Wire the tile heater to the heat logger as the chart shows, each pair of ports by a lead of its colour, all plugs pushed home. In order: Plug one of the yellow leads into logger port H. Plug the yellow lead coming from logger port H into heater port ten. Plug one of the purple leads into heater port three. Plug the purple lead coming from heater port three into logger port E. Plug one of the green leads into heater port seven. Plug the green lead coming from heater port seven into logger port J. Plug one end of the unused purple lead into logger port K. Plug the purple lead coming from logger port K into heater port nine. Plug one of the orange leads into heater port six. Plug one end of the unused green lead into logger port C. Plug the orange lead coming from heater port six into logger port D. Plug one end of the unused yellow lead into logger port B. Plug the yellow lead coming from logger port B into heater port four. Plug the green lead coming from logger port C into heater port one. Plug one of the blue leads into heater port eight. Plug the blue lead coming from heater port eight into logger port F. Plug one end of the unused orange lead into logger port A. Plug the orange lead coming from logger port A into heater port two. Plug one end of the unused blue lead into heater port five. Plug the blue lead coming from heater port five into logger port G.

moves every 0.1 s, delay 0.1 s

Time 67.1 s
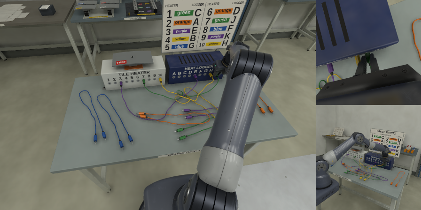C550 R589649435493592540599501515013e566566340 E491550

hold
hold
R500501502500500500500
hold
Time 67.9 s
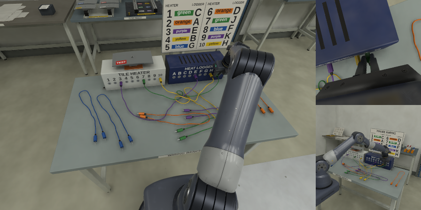C550 R589649435494591541599500515013e566565338 E491550

R501501500500500500510
R501501500500500500508
hold
hold
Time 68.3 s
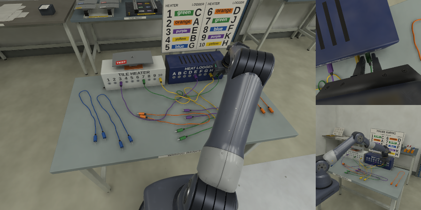C550 R589649435494591541599500515021e566565338 E491550

R502500499
R502494499501500500500
R501487498
R500482487500493500500
R499481473500485500504
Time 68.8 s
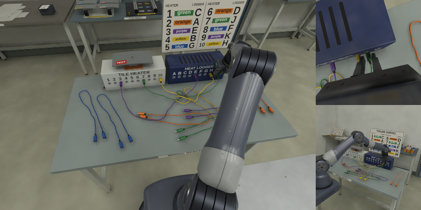C550 R589646434494591542599500515021e566564337 E491550

R490488462499477500500
R477496457498471500500
R468501456498469500500
R466502456499469500500
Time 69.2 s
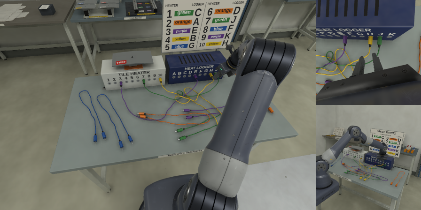C550 R582640417480591535586500551025e565553328 E491550

R465501454499468499500
R465501455498468499500
R465502454498468499500
R465503454499468499500
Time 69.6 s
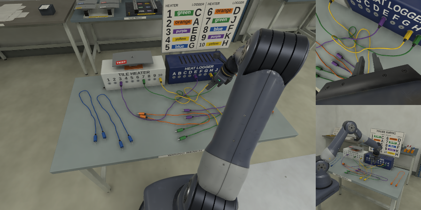C550 R568640400469592523558499582025e560545320 E491550

R464506453499468499500
R464511452499469499500
R467516455499474499500
R471520460499479499500
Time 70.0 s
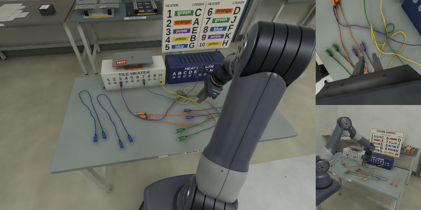C550 R550644377464593504509499600025e554538313 E491550

R478518470499485499500
R488512482500492500500
R495508491
hold
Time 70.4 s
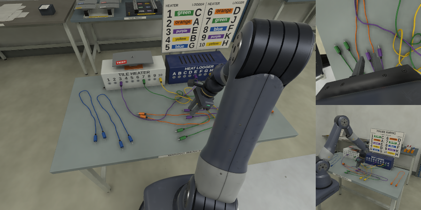C550 R542650366465594497489499599025e550536310 E491550

hold
R501501500
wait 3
R500501500
hold
hold
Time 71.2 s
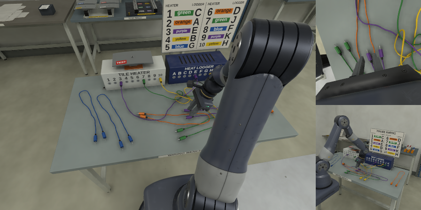C550 R541650365465594497490500599025e549536310 E491550

hold
R502506500500498500500
R503512500500496499500
R503518500500496499500
R503521500500496499500
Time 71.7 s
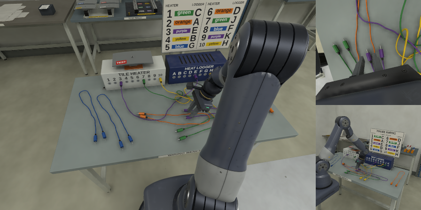C550 R542654366466594495486500599025e550537312 E491550

R503520500
R502514499500499500500
R501507499
hold
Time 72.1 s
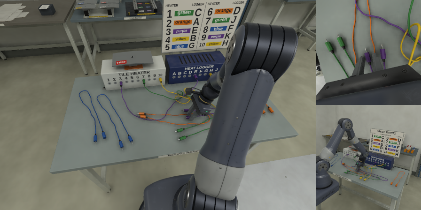C550 R542660365466594494483500599025e551540317 E491550

hold
R501502499499500500475
hold
hold
hold
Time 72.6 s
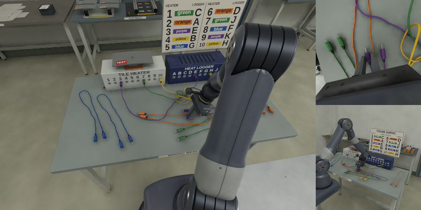C550 R542661366466594494483500599017e551541317 E491550

hold
hold
R501494499500501500500
R502484501500504500500
R507470508500510500500
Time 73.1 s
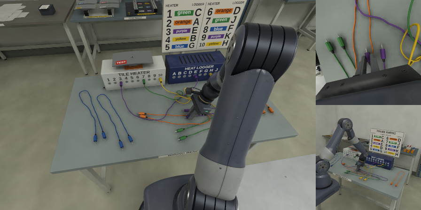C550 R542659365466594494483500599013e551540316 E491550

R515462517499517500500
R527468530500525500500
R536482541500530500500
R541491548500532501500
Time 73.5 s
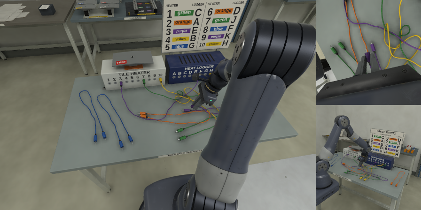C550 R549645373466594503509500600013e552536310 E491550

R543494550500533500500
R544496550500533499500
R545496550501533499500
R545496549501533500500
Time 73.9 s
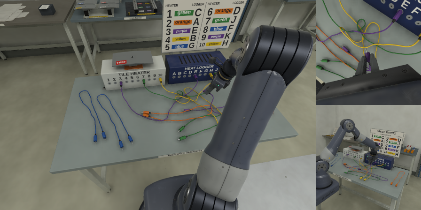C550 R567642395471594518556501583013e559543318 E491550

R545496549501533500500
R545496549501533499500
R545498548500532499500
R538509542500527499500
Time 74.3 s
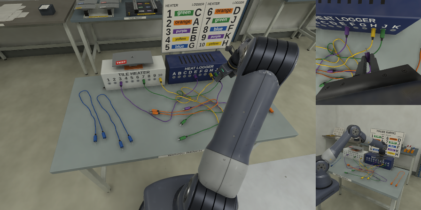C550 R586639416484594530589501546013e566553328 E491550

R527520533501520499500
R514523521501511499500
R505520510
R502512503
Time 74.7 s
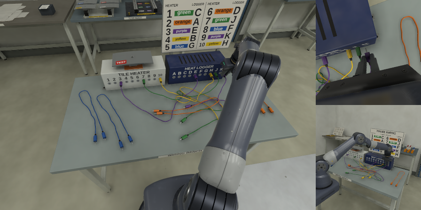C550 R598646430494594533599500517013e570567337 E491550

hold
hold
hold
R501501502
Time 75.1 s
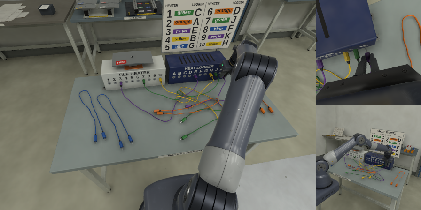C550 R598649431495594533599500516013e570568339 E491550

R501502503
R501502504
R501501505
R501501506
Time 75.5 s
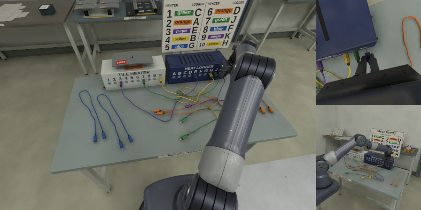C550 R598649432495594533599500517013e570570339 E491550

R500501507
R500501507
R500501508
R500501508
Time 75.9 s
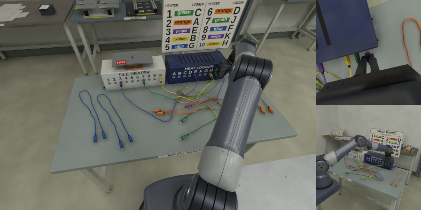C550 R598649434494594533599500517013e570572341 E491550

R500502509
R500502509
R500502509
R501501507
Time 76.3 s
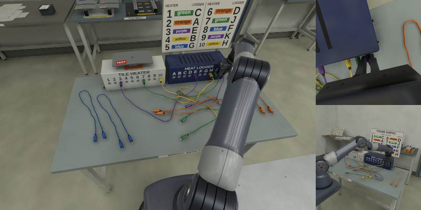C550 R597649436494594532599500517013e570574342 E491550

R500501508
R500502509
R500502510
R500502511
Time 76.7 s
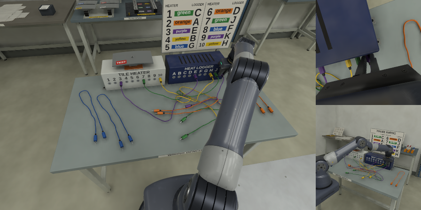C550 R597649436494595532599501517013e571575343 E491550

R501502502500500500500
R501502502502500500500
hold
hold
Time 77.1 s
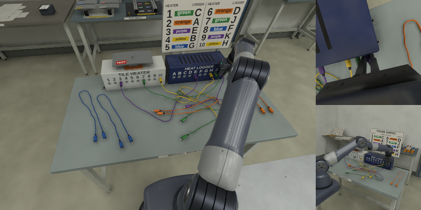C550 R597649436494595532599500517013e571574342 E491550

hold
hold
R501501500500500500500
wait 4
R502501500500500500510
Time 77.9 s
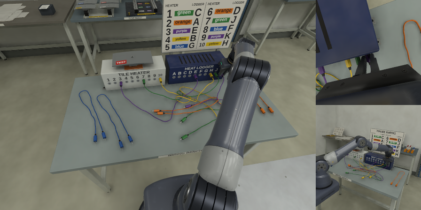C550 R597649435494594532599500516013e570574342 E491550

R502501500500500500508
hold
hold
R501496500
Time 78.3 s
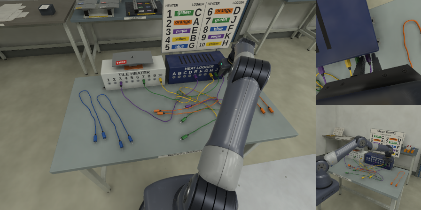C550 R598649435495594532599500516021e570574342 E491550

R501489499501500501500
R500483491502495501500
R500481478501486500500
R492485469500477500504
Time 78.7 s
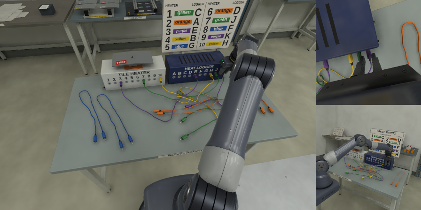C550 R597643432492594533597500522021e570570339 E491550

R479494468500471500500
R469500469500468500500
R464502470500468501500
R463501470500468501500
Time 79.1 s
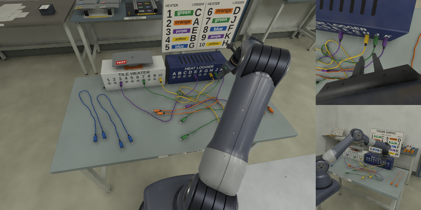C550 R589640420481594528582499557025e568559332 E491550

R462501470500467501500
R463501470500467501500
R464502470499468500500
R463502469500468500500
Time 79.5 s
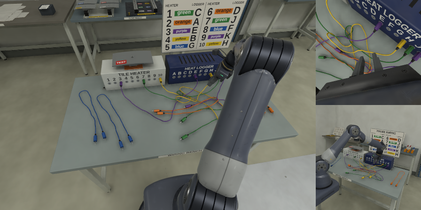C550 R569641406468594514539500592025e563551327 E491550

R461503468500468501500
R461505466499469501500
R460507466499471501500
R467508471500477501500
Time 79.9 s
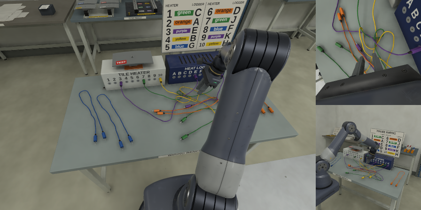C550 R552642391465594497492500600025e555546324 E491550

R478507480500486500500
R488504489500493500500
hold
R500501499
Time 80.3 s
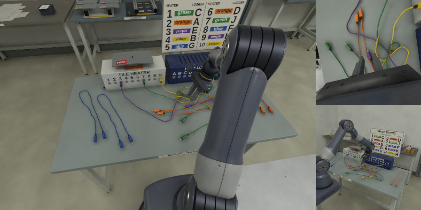C550 R543644384466594491473500596025e550543321 E491550

hold
hold
R502508500499497503493
R503516499498494505500
R503519499498495504500
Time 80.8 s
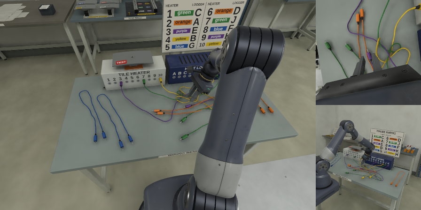C550 R543647384464593489470500595018e551544322 E491550

R502518499499497502500
R502516499
R501514499
R501514500
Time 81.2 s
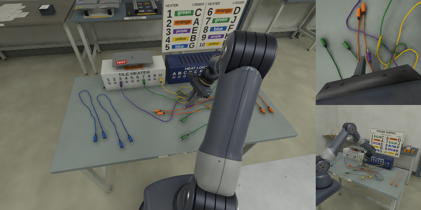C550 R543654383462591486466501594018e553548327 E491550

R501514500
R501513500
R501511500
R501507500
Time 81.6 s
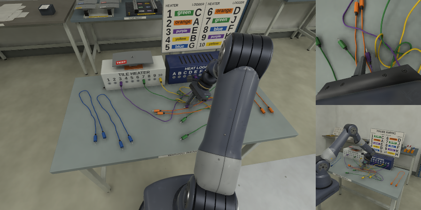C550 R543659383462591486466501594018e553551330 E491550

hold
R502501499500500501481
hold
R501502500
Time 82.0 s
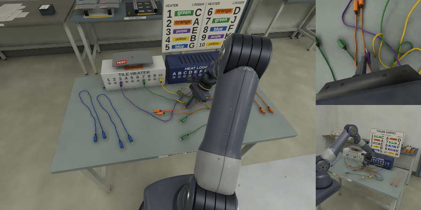C550 R543660383461591486466500594014e553551330 E491550

hold
hold
hold
hold
